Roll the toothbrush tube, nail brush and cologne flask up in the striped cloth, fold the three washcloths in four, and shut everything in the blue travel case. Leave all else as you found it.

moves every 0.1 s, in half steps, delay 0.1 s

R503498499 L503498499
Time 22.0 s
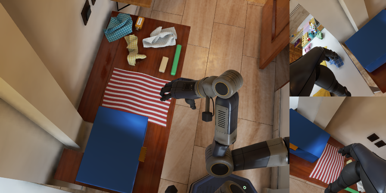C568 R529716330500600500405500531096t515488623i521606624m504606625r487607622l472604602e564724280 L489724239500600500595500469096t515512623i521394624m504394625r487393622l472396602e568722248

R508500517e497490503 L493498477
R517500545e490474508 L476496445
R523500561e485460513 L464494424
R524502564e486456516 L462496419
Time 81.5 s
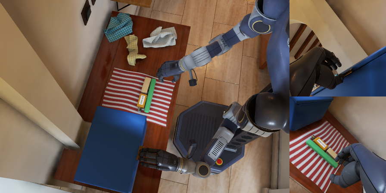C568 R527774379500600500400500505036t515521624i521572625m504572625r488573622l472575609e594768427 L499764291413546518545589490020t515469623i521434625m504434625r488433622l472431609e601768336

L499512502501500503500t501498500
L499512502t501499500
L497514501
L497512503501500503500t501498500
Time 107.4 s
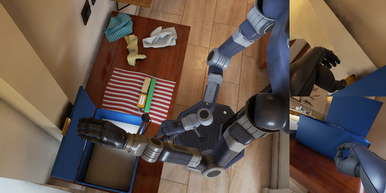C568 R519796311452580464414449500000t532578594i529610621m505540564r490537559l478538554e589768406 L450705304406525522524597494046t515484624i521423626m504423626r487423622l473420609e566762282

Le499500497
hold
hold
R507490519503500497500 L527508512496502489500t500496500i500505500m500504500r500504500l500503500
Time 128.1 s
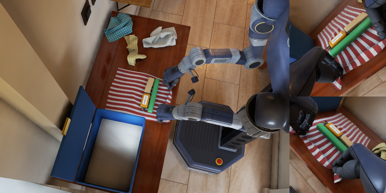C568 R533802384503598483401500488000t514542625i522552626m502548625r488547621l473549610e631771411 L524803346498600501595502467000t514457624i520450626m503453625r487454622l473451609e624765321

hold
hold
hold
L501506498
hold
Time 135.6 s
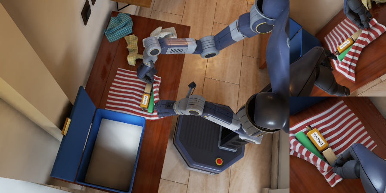C568 R508796389548587490413546481000t514542625i522552626m502549625r488547621l473549610e577762420 L524790347501600500596499473054t515500624i515406625m507457575r490460566l479461560e616768317

L504508500t500486500i500512500
L504508502t500486500i500511500
L503508499t500488500i500511500
L503508499500498500500t500490500i500512500
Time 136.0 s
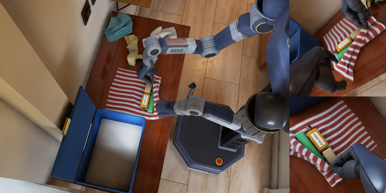C568 R508796389548587490413546481000t514542625i522552626m502549625r488547621l473549610e577762420 L524792347501600500596499473031t515484624i515419626m507457575r490460566l479461559e618767317

L504506502t500492500i500512500
L504506502t500498499i500505499m500500499
L504508500t501488497i501514496m500500497r500499498l500500498
L504508500t501500500i500501500m499500500r500500501l500501500
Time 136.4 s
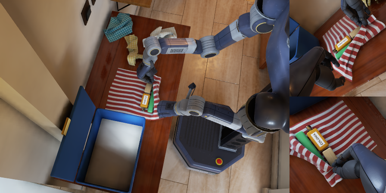C568 R508796389548587490413546481000t514542625i522552626m502549625r488547621l473549610e577762420 L525794347501600500597499474017t515476624i515431625m507457574r490460566l479461559e619767318

L503506499t501491498i501510498m500500499r500500499l500500499
L503506499t499503502i499495502m500500502r500500501l500500501
L504508500t500495499i501505499m500499500r500500499l501500500
L504508500t499504501i499494501m500500501r500500501l501500501
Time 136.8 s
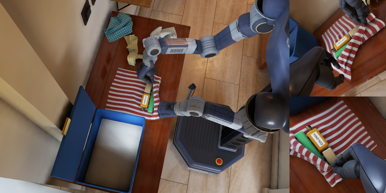C568 R508796389548587490413546481000t514542625i522552626m502549625r488547621l473549610e577762420 L525796347501600500597499474009t515471624i516437625m506457574r490460565l478461559e621766318

L503508499t500503501
L503508499500498500500i499495501m500500501
L504508500
L504506502
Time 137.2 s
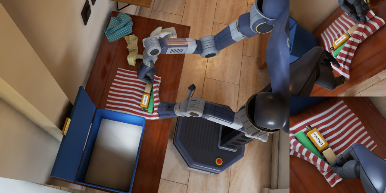C568 R508796389548587490413546481000t514542625i522552626m502549625r488547621l473549610e577762420 L526798347501600500597499475014t515474624i515433625m506457574r490460566l479461560e622765318

L502504501
L503502499
hold
hold
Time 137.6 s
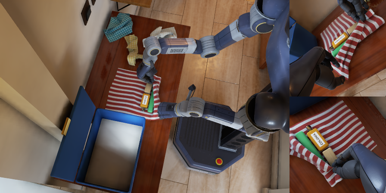C568 R508796389548587490413546481000t514542625i522552626m502549625r488547621l473549610e577762420 L526799347501600500597499475015t515474625i515432625m506456574r490460566l479461560e623765319

hold
L499510502
L498520504
L498522504
L498520504
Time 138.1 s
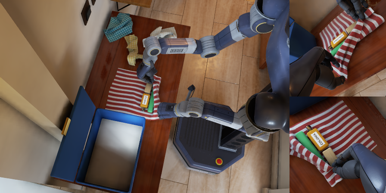C568 R508796389548587490413546481000t514542625i522552626m502549625r488547621l473549610e577762420 L525801348501600500597499475014t515474625i515432625m506456574r490460566l479461560e623765319

L501512503
hold
hold
hold
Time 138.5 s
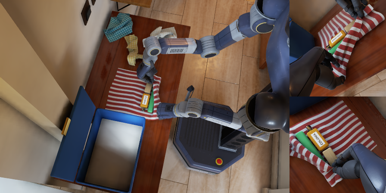C568 R508796389548587490413546481000t514542625i522552626m502549625r488547621l473549610e577762420 L525804348501600500597499475014t515474625i515433625m506456574r490460566l479461560e623765319

L503504499
hold
L502506501
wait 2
Li500499501
Lt500500499
L504504500
Lt500499499
hold
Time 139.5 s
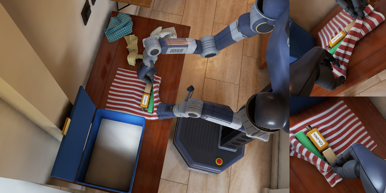C568 R508796389548587490413546481000t514542625i522552626m502549625r488547621l473549610e577762420 L525803348500600500597500475014t515474624i515433626m506456574r490460566l479461560e623765318

Lt500500501i499498500
hold
L503506499
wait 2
Lt500494500i500505500
hold
Li501505500
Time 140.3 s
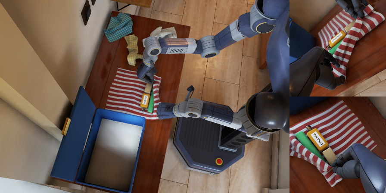C568 R508796389548587490413546481000t514542625i522552626m502549625r488547621l473549610e577762420 L525803348500600500597500475013t515473625i515434625m506456574r490460566l479461560e623765318

Lt500495500i501506500
L504504500t500495500i501506500
Lt500495500i501506500
L504506500t500495500i501507500
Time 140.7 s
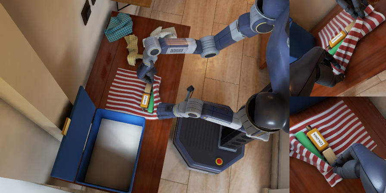C568 R508796389548587490413546481000t514542625i522552626m502549625r488547621l473549610e577762420 L525803348500600500597500475003t515466625i516439626m506456574r490460566l479461560e623765318

Lt500495500i501507500
Lt500495500i501508499
Lt500494500i501509498
Lt500493500i501508498
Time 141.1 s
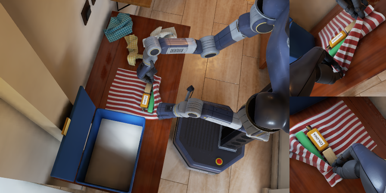C568 R508796389548587490413546481000t514542625i522552626m502549625r488547621l473549610e577762420 L525803348500600500597500475000t515460625i516445626m506456574r490460566l479461560e623765318

hold
Lt501493497i501507497
Lt502480492i504521491m500500497r500500498l500500498
L503504499t504468485i506531484r500500497
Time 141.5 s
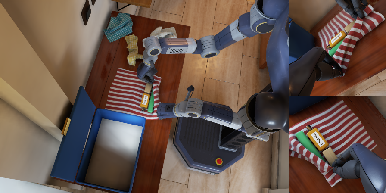C568 R508796389548587490413546481000t514542625i522552626m502549625r488547621l473549610e577762420 L525803348501600500597499475000t514458626i516447626m506456574r490460566l479461560e623765318

Lt505465483i507533481m500500497l500500497
Lm500500497r500500497
L503504499m500500497r500500497l501499497
L503506499t507467484m500500497r500500497
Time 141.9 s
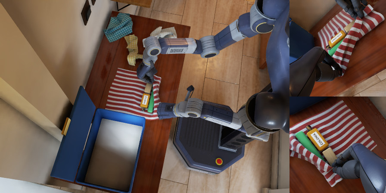C568 R508796389548587490413546481000t514542625i522552626m502549625r488547621l473549610e577762420 L525804348501600500597499475000t512456625i517450625m506456571r490460563l479461557e623765318

Lm500500497r500500497l501499498
Lm500500497r500500497l500500498
Lm500500497l500500498
Lm500500497r499499498l500500498
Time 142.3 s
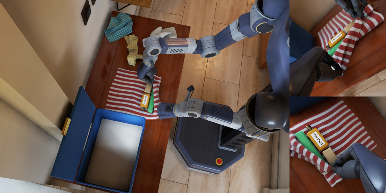C568 R508796389548587490413546481000t514542625i522552626m502549625r488547621l473549610e577762420 L525804349501600500597499475000t511456625i517450625m506456567r491460559l479460554e623765318

Ll500499498
Lm500499498r500499499
Lr500499499
Lr500499499l500499499
hold
Lr500499499
Lr500499499
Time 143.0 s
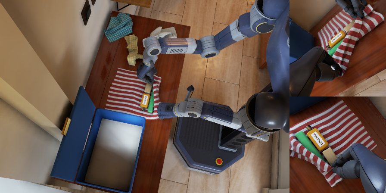C568 R508796389548587490413546481000t514542625i522552626m502549625r488547621l473549610e577762420 L525804349501600500597499475000t511456625i517450625m506455563r490458556l478458551e623765318

hold
L501502498
L499496497
L499488497
L498482499499502502500
L496480500i506531482
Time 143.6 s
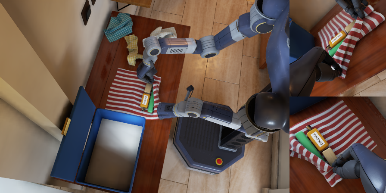C568 R508796389549587490413546481000t514542625i522552626m502549625r488547621l473549610e577762420 L525803348501600500597499475000t511456625i517450625m506455563r490457556l478458550e622766318

L497480501
L500486500t506484494i503515494l500500501
L500494500t505485494i502514494m500500501r500500502l500501502
Lt505489496i502512496m500501503r500501503l501501503
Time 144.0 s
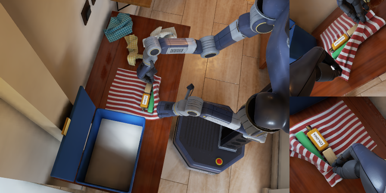C568 R508796389548587490413546481000t514542625i522552626m502549625r488547621l473549610e577762420 L524799348501600500597499474000t511456625i517449625m506455563r490457556l478458551e620766317

Lt504490496i502510496m500500502r500500501l501501501
Li502509497m500499497r499499498l500499498
Lt503493497i502505498m500500497l500499498
Lt502496498i501502499m500500499r500500499
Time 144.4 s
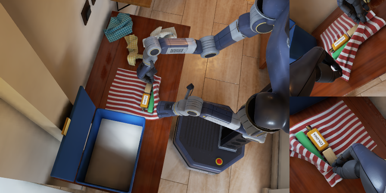C568 R508796389548587490413546481000t514542625i522552626m502549625r488547621l473549610e577762420 L524799348501600500597499474000t513458625i517449626m506455565r490458557l479459552e620767317

R504496500501500503500 L502496495500502500500t501498499i500501500m500501504r500501503l501501503
R514486498500500511500 L499484482500512500500t501499499i499497501m500501507r500502506l501502505
R524476496499502517500 L498472471500522500500m500501508r500502507l501502506
R528472495497504521500 L499470469500522500500t501494498i500502499
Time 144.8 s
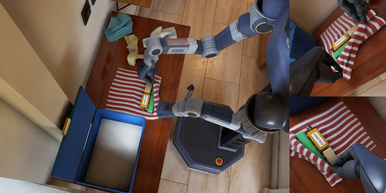C568 R509794389545589490412543481000t514542625i522552626m502549625r488547621l473549610e579763420 L523797347500600500595499470000t513461625i518449626m506456566r490458559l479459554e619767317

R531476494498504519500 L500476476502518501500t502488496i502510496m500500501r500500501l500500501
R531484494497504516500 L501488487502510501500t503477491i504521490m500500498r500499498l500500499
R531492494497502516500 L502496496t502487495i502512495m500500497r500500497l501500498
R533500495497502516500 Lt502497499i501502499m500500497r500500497l501499498
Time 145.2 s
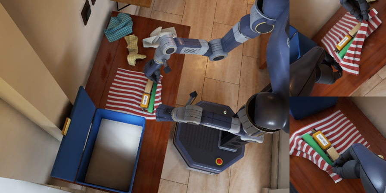C568 R515790387531594487406529483000t514542625i522552626m502549625r488547621l473549610e590768419 L523792342500600500591500458000t513458624i518449625m506456570r490459562l479460557e617768317

R536504494498502514500 Lt503498499m500500497r500500497l501499498
R539506491500502515500 L502500501i499502499m500499498r500499498l500499498
R539510491500504515500 Lt501498499r500499499l500500499
R534518493498504514500 Lm500500501r500500501
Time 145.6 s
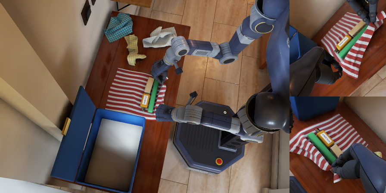C568 R522790386519597485403517485000t514542625i522552626m502548625r488547621l473549610e604772417 L523792342500600500591500458000t513458623i519448625m506456567r490459559l479459554e617768317

R531524494499502513500 Ll500500501
R528526495499502513500
R524526496499502513500
R521524497498502510500 Lt501497499
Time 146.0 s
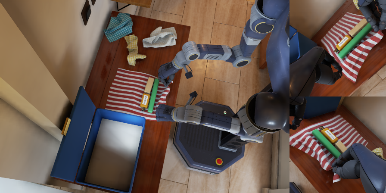C568 R528795384509598484401507487000t514542625i522552626m502548625r488547621l473549610e620773413 L523792342500600500591500458000t513458623i518448625m506456568r490459560l478459554e617768317

R517522497499500508500
R514518498500500504500
R512514497
R510510498499500502500
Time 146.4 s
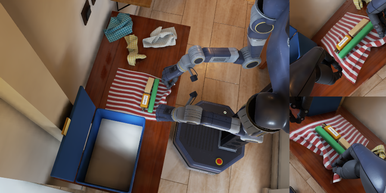C568 R532800384503598483401501487000t514542625i522552626m502548625r488547621l473549610e629771411 L523792342500600500591500458000t513458623i518448625m506456568r490459560l478459554e616768317

R505506498
R504504500
hold
hold
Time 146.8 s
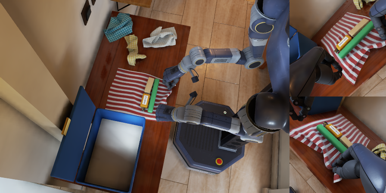C568 R533802383502598483401500487000t514542625i522552626m502548625r488547621l473549610e632771411 L523792342500600500591500458000t513458623i518448625m506456568r490459560l478459554e616768317

hold
Lt501498499
hold
L501500498
hold
L503500499
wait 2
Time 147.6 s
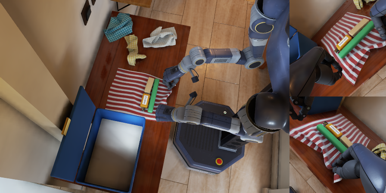C568 R533802383502598483401500487000t514542625i522552626m502548625r488547621l473549610e632771411 L523793342500600500591500458000t513459623i518448625m506456568r490459560l478459554e617768317

Li501498501
Lt501504501i500492503m500501506r500500502
Lt500519504i500473504m499497527r500504513l502504506
Lt500542503i501456500m498476549r498492544l502503529
Lt501548499i503457496m498443549r496455559l498480550
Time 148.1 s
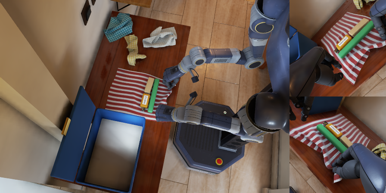C568 R533802383502598483401500487000t514542625i522552626m502548625r488547621l473549610e632771411 L523793342500600500591500458010t513469626i518432629m506457585r491462568l480462558e617768317

Lt502536496i503472496m499446530r496434545l492442543
Lt501519496i502485496r499442517l491439521
Lm500484500r501476501l495456498
Lm500491499r501490498l500485495
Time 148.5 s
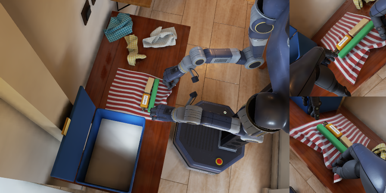C568 R533802383502598483401500487000t514542625i522552626m502548625r488547621l473549610e632771411 L523793342500600500591500458096t515512623i521395624m504401626r487399623l472407608e617768317

L503500499499500502500t500496501i500507501m500505499r500503499l501509503
L510502498504502511500t500487502i500512502m500511500r500509499l501510504
L519502498510504518500t501483502i500513501m500512500r500511500l500511503
R503498499 L523502497511502520500t500486501i500512500m500512500r500511500e569464512
